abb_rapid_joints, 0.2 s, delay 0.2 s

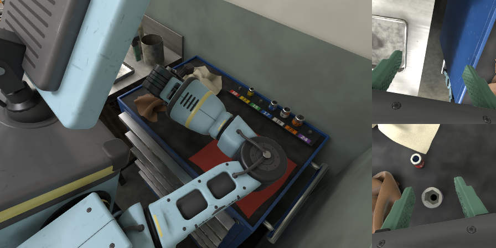R joints 113 19 -82 116 60 -93 81, 481 3 227, 55 13 -83, 24 -97 0, 58. L joints 111 59 -70 98 89 -106 36, 507 361 243, 5 0 -100, -4 -100 0, 88. Torso joints 437. Base. Camera 117 -381 761, 44 45 -78, 73 -69 1
T_ROB_R: MoveAbsJ [113.2,18.5,-81.5,116.2,59.7,-93.2,80.9], vmax, fine, tool0;
T_ROB_R: g_MoveTo 57.6;
T_ROB_L: MoveAbsJ [110.7,58.9,-69.5,98.0,89.4,-105.7,36.4], vmax, fine, tool0;
T_ROB_L: g_MoveTo 87.6;
Set_torso [436.6];
Set_base [0.0,0.0,0.0];

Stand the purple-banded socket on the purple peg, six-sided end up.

T_ROB_R: MoveAbsJ [113.1,17.2,-81.6,117.3,59.9,-94.1,82.6], vmax, fine, tool0;
T_ROB_L: MoveAbsJ [110.9,58.9,-69.4,98.0,89.5,-105.9,36.4], vmax, fine, tool0;
Set_torso [435.4];
Set_base [0.0,-0.1,0.0];
